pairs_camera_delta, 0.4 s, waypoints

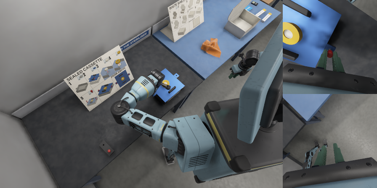R 641 -123 1097, -2 43 90, 98 -17 10, 22. L 89 -15 1117, -3 42 91, -58 73 -36, 16. Base. Camera 1089, 2 -42 -91

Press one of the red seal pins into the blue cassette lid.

R: position x=+0 y=+0 z=+0 | L: position x=+0 y=+6 z=+14 rotation rx=+0.1 ry=+0.0 rz=+0.0 grip=-16 | base forward=+0 left=+0 turn_left=+0.0
